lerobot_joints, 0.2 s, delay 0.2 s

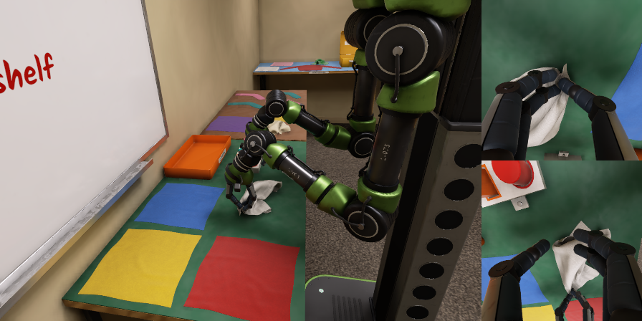R joints -15 -8 133 -14 -87 -161, 429 -157 102, 0 1 -100, -99 14 0, 32, tips 0 -25 145, 12 24 147, -12 24 147. L joints -29 -4 117 -20 -80 -150, 451 59 45, 0 0 -100, 100 7 0, 0, tips 0 4 145, 12 -14 145, -12 -8 147. Torso joints 599. Base. Camera 252 822 614, 22 -86 -46, -98 -21 -6
{"right_j1.pos": -14.6, "right_j2.pos": -8.5, "right_j3.pos": 132.7, "right_j4.pos": -14.1, "right_j5.pos": -86.5, "right_j6.pos": -160.9, "right_grip.pos": 25, "right_thumb_x.pos": 0.0, "right_thumb_y.pos": -24.9, "right_thumb_z.pos": 145.2, "right_index_x.pos": 11.5, "right_index_y.pos": 24.1, "right_index_z.pos": 146.9, "right_middle_x.pos": -11.5, "right_middle_y.pos": 23.7, "right_middle_z.pos": 146.7, "left_j1.pos": -29.0, "left_j2.pos": -3.5, "left_j3.pos": 117.5, "left_j4.pos": -20.5, "left_j5.pos": -79.6, "left_j6.pos": -149.7, "left_grip.pos": 0, "left_thumb_x.pos": 0.0, "left_thumb_y.pos": 4.0, "left_thumb_z.pos": 144.8, "left_index_x.pos": 11.5, "left_index_y.pos": -14.3, "left_index_z.pos": 145.2, "left_middle_x.pos": -11.5, "left_middle_y.pos": -7.6, "left_middle_z.pos": 146.7, "t1.pos": 599.2, "forward.pos": 0.0, "left.pos": 0.0, "turn_left.pos": 0.0}

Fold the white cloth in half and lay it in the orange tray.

{"right_j1.pos": -14.6, "right_j2.pos": -8.5, "right_j3.pos": 132.7, "right_j4.pos": -14.1, "right_j5.pos": -86.5, "right_j6.pos": -160.9, "right_grip.pos": 25, "right_thumb_x.pos": 0.0, "right_thumb_y.pos": -25.1, "right_thumb_z.pos": 145.3, "right_index_x.pos": 11.5, "right_index_y.pos": 24.1, "right_index_z.pos": 147.1, "right_middle_x.pos": -11.5, "right_middle_y.pos": 23.5, "right_middle_z.pos": 146.8, "left_j1.pos": -24.1, "left_j2.pos": -4.5, "left_j3.pos": 118.7, "left_j4.pos": -18.9, "left_j5.pos": -79.0, "left_j6.pos": -152.9, "left_grip.pos": 0, "left_thumb_x.pos": 0.0, "left_thumb_y.pos": -1.8, "left_thumb_z.pos": 142.0, "left_index_x.pos": 11.5, "left_index_y.pos": -13.4, "left_index_z.pos": 144.6, "left_middle_x.pos": -11.5, "left_middle_y.pos": -1.3, "left_middle_z.pos": 143.8, "t1.pos": 599.2, "forward.pos": 0.0, "left.pos": 0.1, "turn_left.pos": 0.0}
